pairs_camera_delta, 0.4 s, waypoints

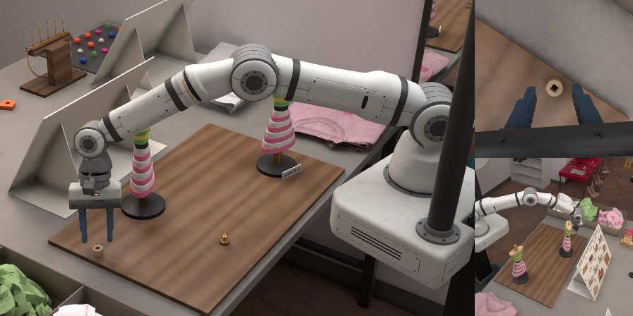R -311 174 1756, -1 96 29, -99 2 -12, 44. Camera 1144, 4 -85 -52

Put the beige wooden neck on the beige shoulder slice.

position x=-1 y=+26 z=+13 rotation rx=+0.0 ry=+0.4 rz=+0.3 grip=-40
